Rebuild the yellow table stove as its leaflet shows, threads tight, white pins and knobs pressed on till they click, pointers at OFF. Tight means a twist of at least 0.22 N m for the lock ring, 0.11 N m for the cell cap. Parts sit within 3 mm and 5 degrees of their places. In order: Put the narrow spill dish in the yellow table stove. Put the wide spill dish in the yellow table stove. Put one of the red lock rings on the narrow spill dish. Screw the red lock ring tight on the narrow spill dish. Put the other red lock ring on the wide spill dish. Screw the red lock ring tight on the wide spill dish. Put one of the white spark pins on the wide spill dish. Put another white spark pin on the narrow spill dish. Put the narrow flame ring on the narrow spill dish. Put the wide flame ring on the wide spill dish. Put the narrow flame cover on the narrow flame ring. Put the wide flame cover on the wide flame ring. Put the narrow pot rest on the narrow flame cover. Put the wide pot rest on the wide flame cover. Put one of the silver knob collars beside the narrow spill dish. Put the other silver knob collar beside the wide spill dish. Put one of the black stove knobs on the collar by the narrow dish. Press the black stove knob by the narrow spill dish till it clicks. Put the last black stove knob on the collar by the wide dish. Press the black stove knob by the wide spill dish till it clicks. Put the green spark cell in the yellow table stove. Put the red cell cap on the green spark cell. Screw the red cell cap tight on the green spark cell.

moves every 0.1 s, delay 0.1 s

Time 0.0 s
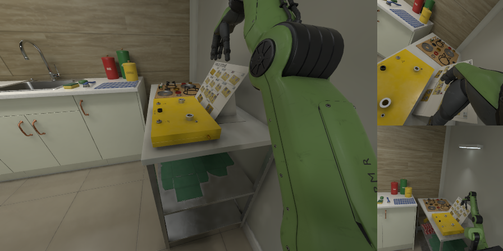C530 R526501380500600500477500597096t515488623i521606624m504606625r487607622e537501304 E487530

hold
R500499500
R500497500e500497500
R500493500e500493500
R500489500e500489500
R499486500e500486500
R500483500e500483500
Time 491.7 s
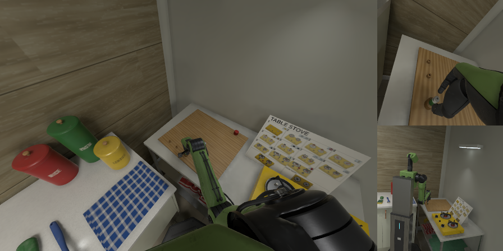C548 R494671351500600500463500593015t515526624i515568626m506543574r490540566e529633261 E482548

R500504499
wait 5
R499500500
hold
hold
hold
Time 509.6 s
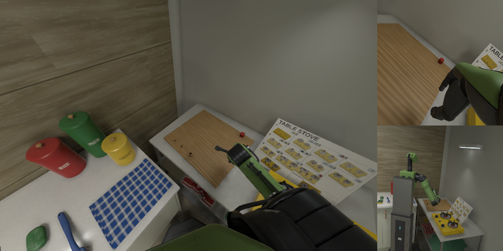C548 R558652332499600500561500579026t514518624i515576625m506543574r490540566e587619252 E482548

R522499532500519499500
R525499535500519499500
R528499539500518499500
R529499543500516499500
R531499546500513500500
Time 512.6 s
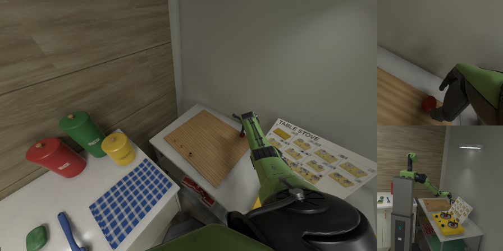C548 R597669392500600500576500565028t515517624i515576625m506543574r490540566e570605303 E482548

R499518501500495500500
R499521501500494500500
R499518501500495500500
R500514500500496500500
R500510500500497500500
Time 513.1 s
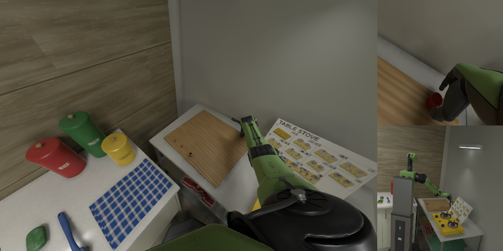C548 R597675392500600499571500570028t515517624i515576625m506543574r490540566e567604305 E482548

hold
R500501500
hold
hold
Rt500504500i500496500
Rt500505500
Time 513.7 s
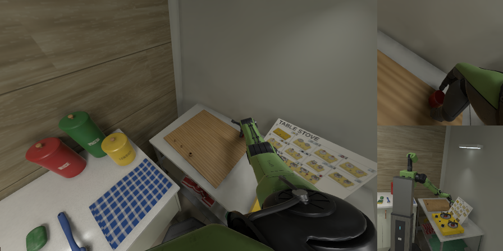C548 R597679392500600499569501572028t515517624i515576625m506543574r490540566e566603306 E482548

Ri500495500
Rt500504500i500496500
Rt500503500i500496500
Rt500503500i500496500
Rt500503500i500496500
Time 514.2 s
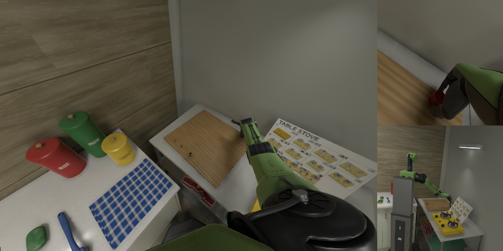C548 R597679392500600499569501572020t515522624i515571625m506543574r490540566e566603306 E482548

Rt500504500i500496500
Rt501500500i500499500
Rt501505499i501495499m500500499r500500499
Rt501510497i501489497m500500497r500500497
Rt501514496i502486496
R500499500t501513497m500500497r500500497
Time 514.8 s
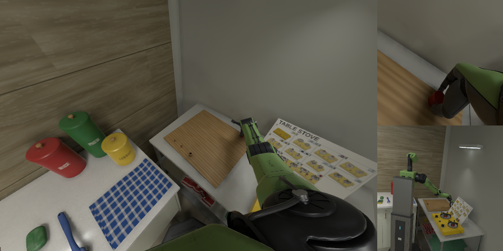C548 R597679392500600499569501572015t515525624i515568625m506543573r490540565e566603306 E482548

R500492500500502500500m500500497r500500497
R500484500500504500500m500500497
R500476500501506500500i501487497m500500497r500500497
R500471499500508500500m500500497r500501497
R499463499500509500500
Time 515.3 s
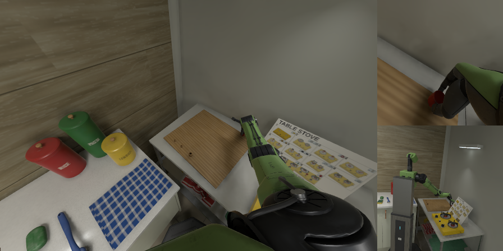C548 R597673392500600500573500569015t515526624i516567625m506543568r490540560e568605304 E482548

R498458498500510500500t501513497m500500497r500501497
R492456491500511500500
R485460481499512500500
R477472469499511500500t500513497m500501498r500501499
R471486461499509500500
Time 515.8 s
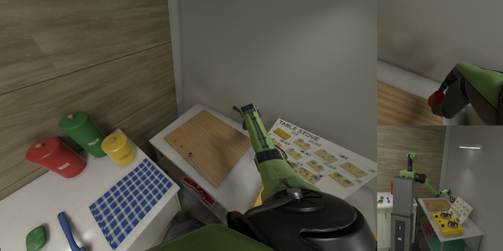C548 R594653388500600500584500554015t515526624i515567625m506543565r490542556e574606299 E482548

R467497457
R466500456
R465502456499497500500
R465502456499493500500
R465502457499489500500
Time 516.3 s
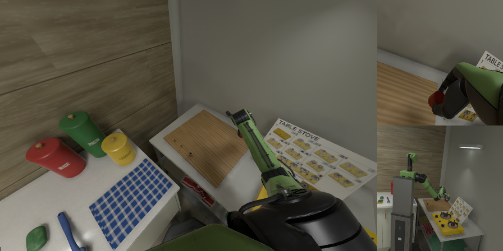C548 R579649367500600500587499549015t515526624i515567625m506544563r490543556e578615284 E482548

R466501457499486501500
R467502460499483501500
R469502463499482501500
R472502466499481501500
R474502468499481500500
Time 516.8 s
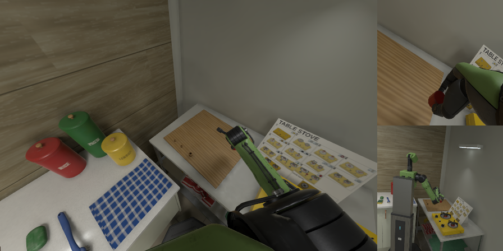C548 R563649345500600500573500569015t515526624i515567625m506544563r490543556e582620266 E482548

R475501471499481500500
R476501472500482501500
R478501475500483501500
R482501478500485500500
R489501487500491500500
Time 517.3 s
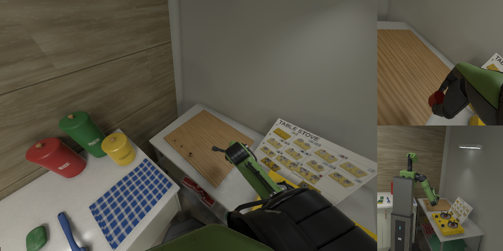C548 R552649331500600500549500587015t515526624i515567625m506544563r490543556e584621252 E482548

R495501495
hold
hold
R499500500
hold
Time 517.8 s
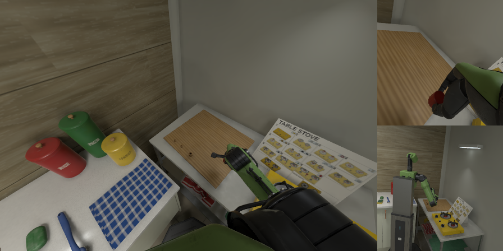C548 R548649327500600500539500592015t515526624i515567625m506544563r490543556e584621248 E482548

R499500499500500500500
hold
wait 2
B500500498
B500500492
B500500481
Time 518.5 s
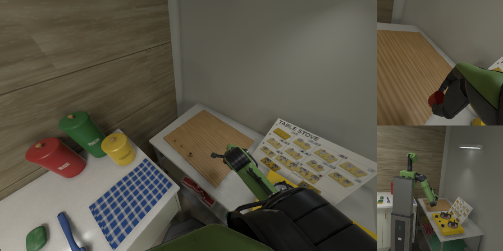C548 R548649327500600500539500592015t515526624i515567625m506544563r490543556e584621248 E482548

B500500469
R501500499 B500500459
B500500451
B500500443
B500500434
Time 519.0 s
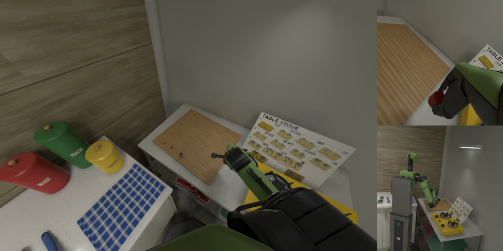C548 R548649327500600500539500592015t515526624i515567625m506544563r490543556e584621249 E482548

R500500499 B500500428
B500500423
B500500420
B500500417
R500499500 B500500415
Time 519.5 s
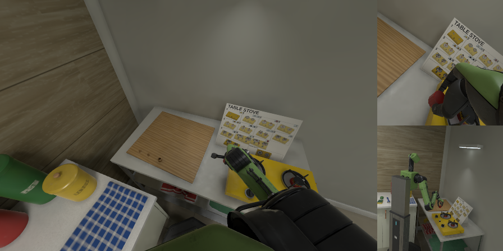C548 R548649326500600500539500592015t515526624i515567625m506544563r490543556e584621248 E482548

B500500414
B500500416
B500500419
B500500423
B500500428
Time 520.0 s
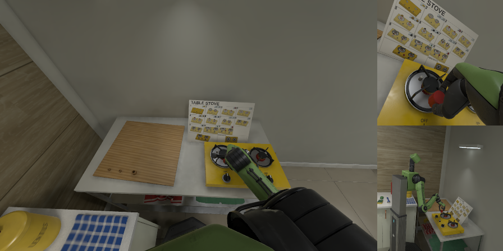C548 R548649326500600500539500592015t515526624i515567625m506544563r490543556e583621250 E482548

B500500434
B500500442
B500500451
B500500460
B500500470
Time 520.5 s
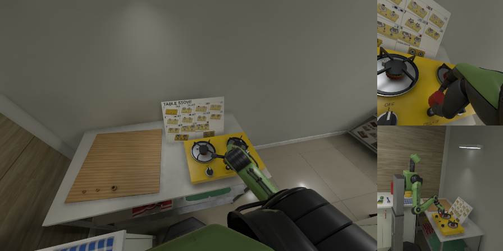C548 R548649326500600500539500592015t514526624i515567625m506544563r490543556e584621249 E482548

R499500501 B500500480
B500500490
hold
R499500500
hold
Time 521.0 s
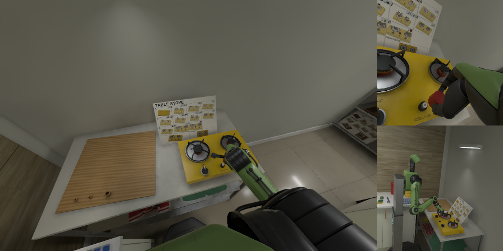C548 R548649327500600500539500592015t514526624i515567625m506544563r490543556e584621248 E482548

hold
hold
R498509501500496500500
R497517502500493500500
R497521501500492500500
R498519501500493500500
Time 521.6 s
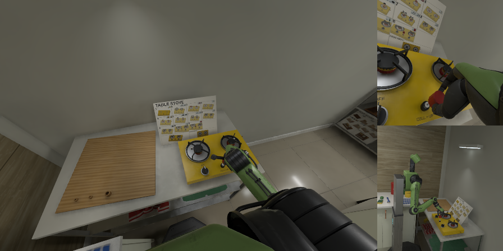C548 R548652327500600500536500593015t514526624i515567625m506544563r490543556e584621246 E482548

R499517500500494500500
R499514500500495500500
R500511500
R500508500500498500500
R500505500
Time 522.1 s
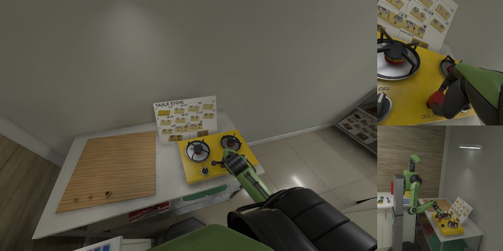C548 R547661327500600500526500597015t514526624i515567625m506544563r490543556e583622242 E482548

hold
hold
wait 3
R501499500501500500500
hold
hold
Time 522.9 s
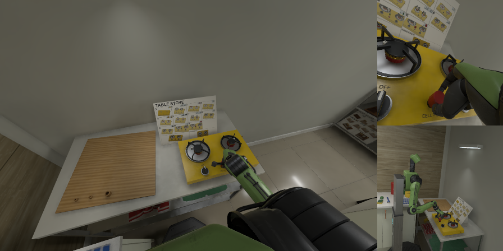C548 R547662327500600500525500597015t514526624i515567625m506544563r490543556e583621242 E482548

hold
R499501500
R499502500499500500500
R499503501499499500500
R499503501
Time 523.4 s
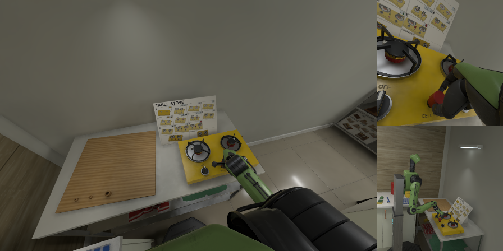C548 R547663327500600500525500597015t514526624i515567625m506544563r490543556e583622242 E482548

R499503500500499500500
R500503500
hold
R500501500
hold
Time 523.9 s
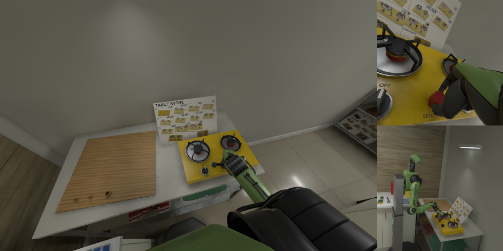C548 R547664328500600500523500597015t514526624i515567625m506544563r490543556e582622242 E482548

hold
R500502499500499500500t500506499i501493499
R500503499t500501500i500499500
Rt500499500i500501500
Rt500497500i500503500
Rt500496500i500504500
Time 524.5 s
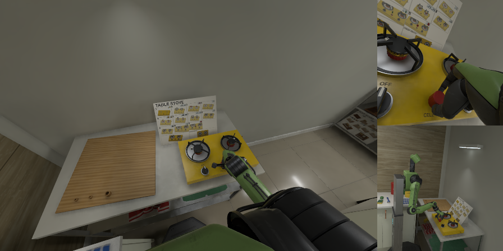C548 R547665327500600500522500597017t514524624i515569625m506544563r490543556e582622241 E482548

Rt500492500i500508500m500499503r500499502
Rt500490500i500510500m500500506r500499505
Rm500499507r500498508
Rt501495500m500500506r500498506
Rm500500505r500499505
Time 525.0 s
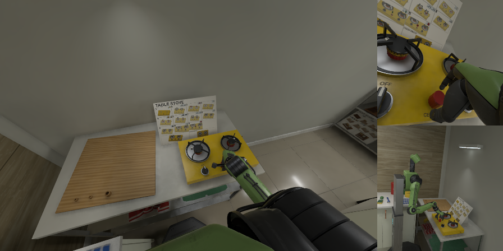C548 R547665327500600500523500597033t514514624i515580625m506543569r490541562e582622241 E482548

R500500498m500500504
R503498489501499500500r500500502
R507497479501498500500
R508498476501497500500
R505499480500497500500
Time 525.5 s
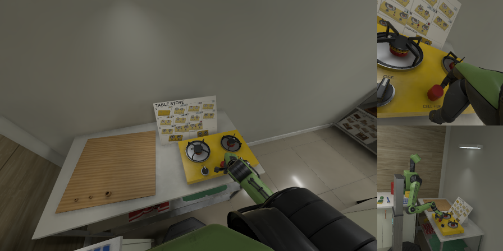C548 R549664323500600500521500598035t515512624i514582626m506543574r490540566e587619238 E482548

R500500483500495500500i501495500
R494500485500493500500i502493500
R488500488500492500500i503492500
R483499493500493500500
R480500501500494500500i504497500
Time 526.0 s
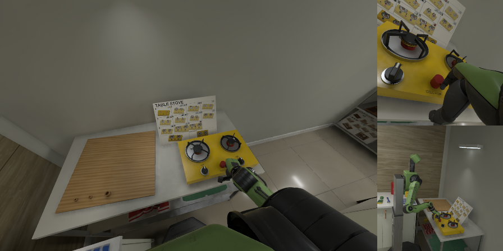C548 R548664315500600500511500599033t515512624i514578625m506543574r490540566e592613232 E482548

R481501509i502501500
R487501513500500500500i501503500
R494501516500502501500i500507501
R501501516500504500500i499508501
R506501514500505500500i499510501
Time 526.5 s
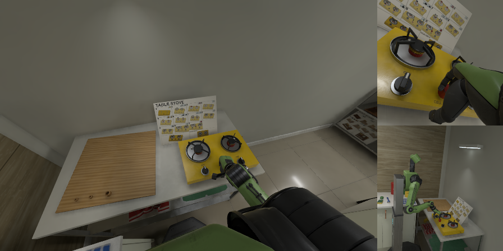C548 R542664320500600500509500600032t515512624i518575625m506543574r490540566e583621233 E482548

R511501510500507500500i498510500
R516501506500507500500i498508500
R517501500500506500500i498503500
R515500493500504500500i497500500
R511500489i498497500
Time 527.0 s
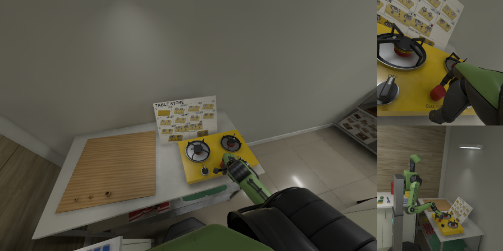C548 R548665322500600500519500598038t515512624i516588626m506543574r490540566e585619237 E482548

R506499486500498500500i498495500
R500500485500495500500i500493500
R496500485500493500500i501492500
R490499488500493500500i502490500
R484499492500493500500i503490500
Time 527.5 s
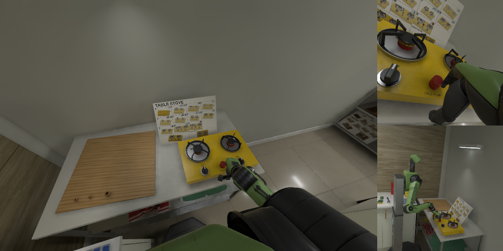C548 R550665316500600500515500599038t515512624i512587625m506543574r490540566e592613233 E482548

R479500500500494500500
R480500508500496500500
R486501513i502503500
R493501516500501500500i501505501
R499501517500503501500i500509501
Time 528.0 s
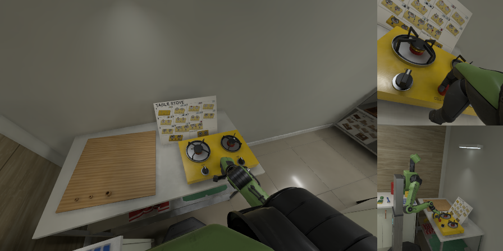C548 R543664318500600500508500600030t515512624i516571624m506543574r490540566e585619232 E482548

R505501515500505500500i499512501
R511502511500507500500i498512501
R516502507500507500500i498511500
R518501500500506500500
R516501494500504500500i497501500
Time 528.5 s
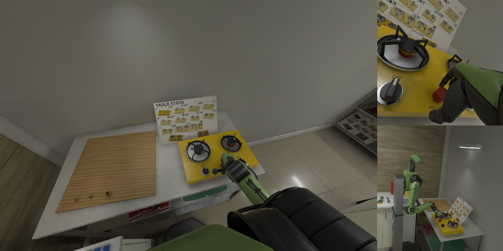C548 R546665323500600501517499599037t515512624i517586626m506543574r490540566e584620236 E482548

R511500489i498498500
R506499488500499500500i498496500
R502499491i499495500
R500500495i500493500
Ri501492500
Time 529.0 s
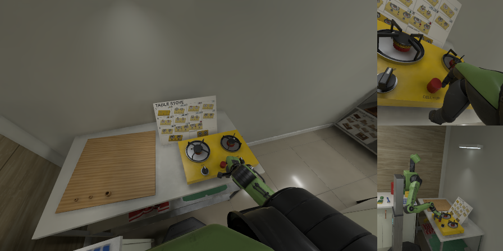C548 R550665318499600501518499598038t515512624i513587625m506543574r490540566e592614234 E482548

R499500498i502492500
R499500499500499499500i502493500
Ri503493500
hold
R498500499500500500500
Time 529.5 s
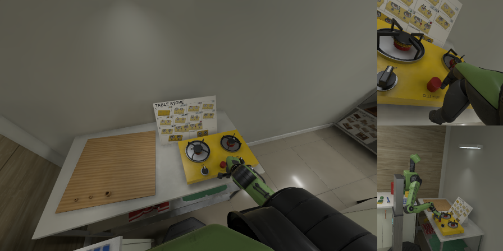C548 R550665318500600500517500598035t515512624i513582625m506543574r490540566e592614234 E482548

hold
hold
hold
R495500494500496500500i503495500
R492500489500493500500i503495501
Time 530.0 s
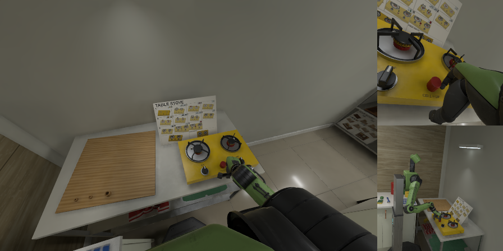C548 R550665318500600500518500598035t515512624i514581625m506543574r490540566e592614234 E482548

R487499489500492500500
R482499494500493500500
R480500502500495501500i502501500
R483501508500497500500i501504500
R489501513500499500500i500505500
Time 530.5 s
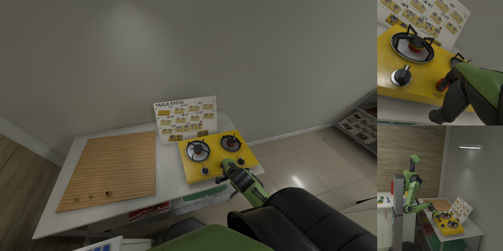C548 R545665315500600500507500600031t515512624i517575626m506543574r490540566e588616231 E482548

R496501515500502500500i500507500
R502501515500504500500i499507500
R507501514500506500500i499508500
R512501510500507500500i499508500
R516501505500507500500i498506500
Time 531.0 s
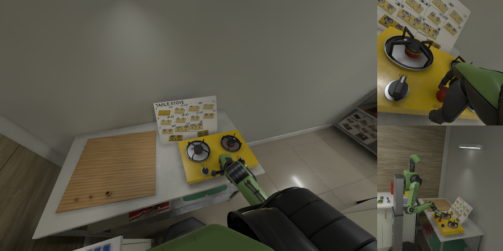C548 R543665322500600500511500599034t515512624i518579626m506543574r490540566e582622235 E482548

R516500498500505500500i498502500
R514500493500504500500i497500500
R511500489500501500500i497497500
R507500488i497494499
R503500492500499500500i498493500
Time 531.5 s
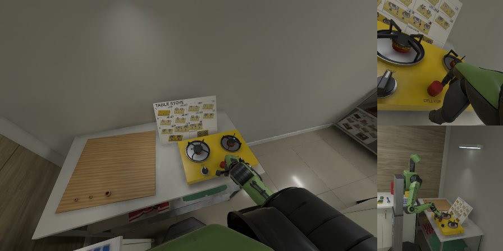C548 R550665320500600500519500598039t515512624i514588625m506543574r490540566e589617236 E482548

Ri500492500
Ri501493500
Ri502493500
hold
Ri502494500
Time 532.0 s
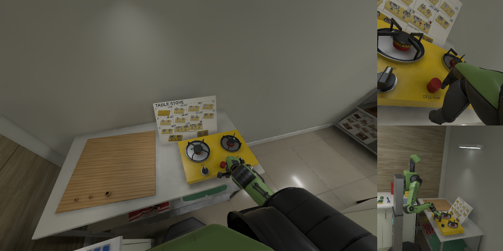C548 R550666319500600500518500598036t515512624i513583625m506543574r490540566e591615234 E482548

Ri503494500
hold
R498499499
R498499497500499500500
R498499495500498500500
